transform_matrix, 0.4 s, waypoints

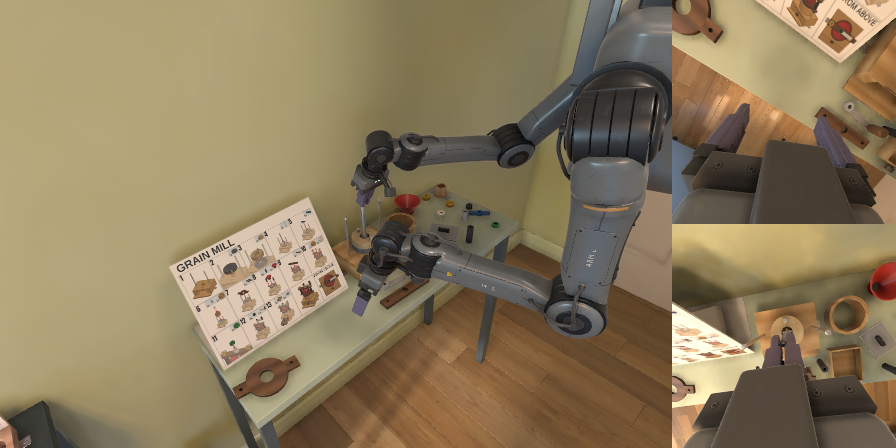R 585 18 233, 35 -12 -93, -31 -95 0, 8. L 435 270 143, 32 2 -95, 6 -100 0, 94. Base. Camera 52 892 908, 48 -65 -59, -84 -53 -9
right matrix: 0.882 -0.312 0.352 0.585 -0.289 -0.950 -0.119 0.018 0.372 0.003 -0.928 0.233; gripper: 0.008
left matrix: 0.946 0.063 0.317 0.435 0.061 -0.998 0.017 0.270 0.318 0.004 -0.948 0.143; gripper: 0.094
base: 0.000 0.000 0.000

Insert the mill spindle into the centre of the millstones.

right matrix: 0.882 -0.312 0.353 0.586 -0.288 -0.950 -0.120 0.018 0.373 0.004 -0.928 0.234; gripper: 0.039
